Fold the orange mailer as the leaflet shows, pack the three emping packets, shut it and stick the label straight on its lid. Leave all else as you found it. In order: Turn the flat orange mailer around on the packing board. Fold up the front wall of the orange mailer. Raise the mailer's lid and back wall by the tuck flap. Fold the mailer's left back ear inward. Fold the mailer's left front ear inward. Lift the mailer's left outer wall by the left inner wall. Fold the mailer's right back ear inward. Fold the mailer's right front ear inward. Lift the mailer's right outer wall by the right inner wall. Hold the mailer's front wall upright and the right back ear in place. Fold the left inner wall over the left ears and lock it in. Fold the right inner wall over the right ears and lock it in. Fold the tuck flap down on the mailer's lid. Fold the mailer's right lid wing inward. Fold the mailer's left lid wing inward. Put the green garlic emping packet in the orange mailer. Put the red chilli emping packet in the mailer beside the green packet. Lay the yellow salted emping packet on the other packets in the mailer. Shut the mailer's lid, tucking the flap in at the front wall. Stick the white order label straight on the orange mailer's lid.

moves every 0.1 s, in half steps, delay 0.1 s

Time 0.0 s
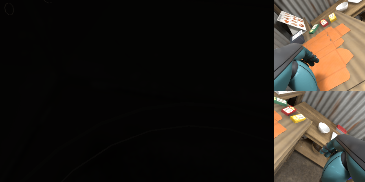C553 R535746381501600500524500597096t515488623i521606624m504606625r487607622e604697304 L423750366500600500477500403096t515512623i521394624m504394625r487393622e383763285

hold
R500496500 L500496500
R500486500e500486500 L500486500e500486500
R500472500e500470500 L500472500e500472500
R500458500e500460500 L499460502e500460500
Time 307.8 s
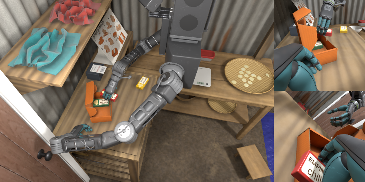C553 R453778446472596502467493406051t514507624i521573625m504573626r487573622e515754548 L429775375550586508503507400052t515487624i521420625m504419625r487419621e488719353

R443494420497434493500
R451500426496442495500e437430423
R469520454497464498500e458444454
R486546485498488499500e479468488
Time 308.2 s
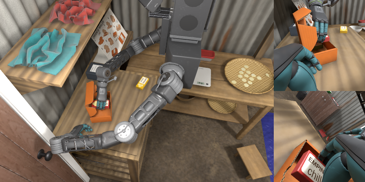C553 R442779429478597489512492401051t514507624i521573625m504573626r487573622e498738531 L429775375550586508503507400052t515487624i521420625m504419625r487419621e488719353

R498564499e489484503
R498564499e492488502
R497550501e494488499
R497538501e496492495
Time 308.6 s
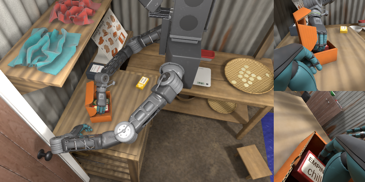C553 R441792429479597489512492401051t514507624i521573625m504573626r487573622e496735530 L429775375550586508503508400052t515487624i521420625m504419625r487419621e488719353

R496526500t498517499i501492499m500495499r500498500e497496493
R496520500
R496512500
R497508501
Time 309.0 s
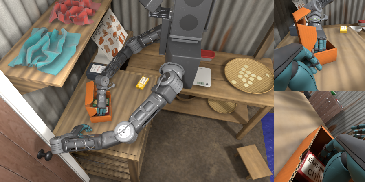C553 R440796429479597489512492401051t513507624i522573626m504573626r487574622e496734529 L429775375550586508503507400052t515487624i521420625m504419625r487419621e488719353

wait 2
Rt500508500i500496499m500498499r500498500
Rt501500500i500499500m500499500r500499500
Rt500498500i500502500m500502500r500502500
Rt500496500i500504500m500504500r500505500
Rt500493500i500514500m500514500r500513500
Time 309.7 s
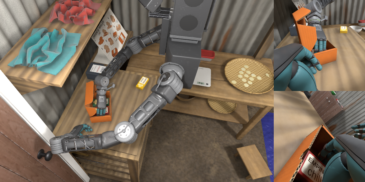C553 R440797428478597489512492401054t513506624i522575626m504575626r487575622e496735529 L429775375550586508503507400052t515487624i521420625m504419625r487419621e488719353

Rt501494500r500511499
Rt502495500i499507499m500507499
Rt503497500
Rt503498500
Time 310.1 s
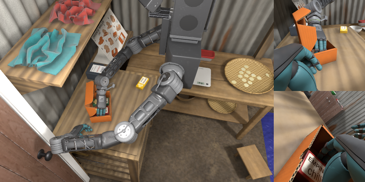C553 R440797429478597489512492401070t513501624i521587625m504587625r487587621e496735529 L429775375550586508503507400052t515487624i521420625m504419625r487419621e488719353

Rt502504500
Rt502505500
hold
Rt501506500i500497500m500498500
Rt502518500i500490500m500494500
Rt503528498i500485499m500492499
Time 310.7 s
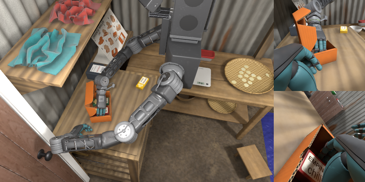C553 R440797429478597490512492401066t514505624i521585625m504585625r487587621e496735529 L429775375550586508503508400052t515487624i521420625m504419625r487419621e488719353

Rt502501500i500504500m500502500
Rt501494500
Rt502493500i500507500m500505500
Rt502493500i500503500m500502500
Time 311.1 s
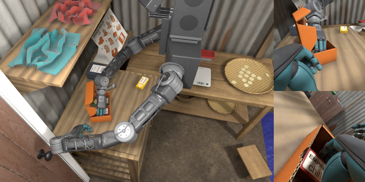C553 R440797429478597489512492401058t514512624i521585625m504585625r487587621e496735529 L429775375550586508503508400052t515487624i521420625m504419625r487419621e488719353

R501492503t502494500i500500501
R501472503t502494500i500499500
R500446504t500498500e485472521
R504424505t499502500e480458530
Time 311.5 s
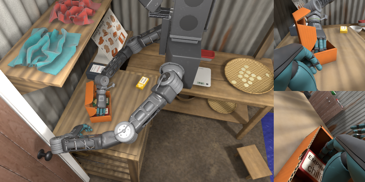C553 R440793429478597489512492401067t516505624i521586625m504587625r487587621e495732531 L429775375550586508503508400052t515487624i521420625m504419625r487419621e488719353

R518430517501512498500e489470547
R542458534504534498500e511508564
R559480549507552497500m500499500e530538571
R567488556507562497500e538542569
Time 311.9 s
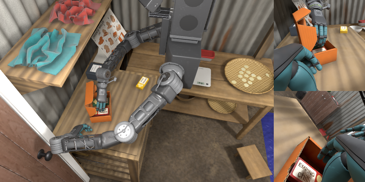C553 R446781435478597495496494400065t515507624i521586625m504587625r487587621e496732544 L429775375550586508503508400052t515487624i521420625m504419625r487419621e488719353

R569492560505566499500e540540559
R573498562503568499500e551554544
R574504563503570499500e554560530
R574508563503570499500
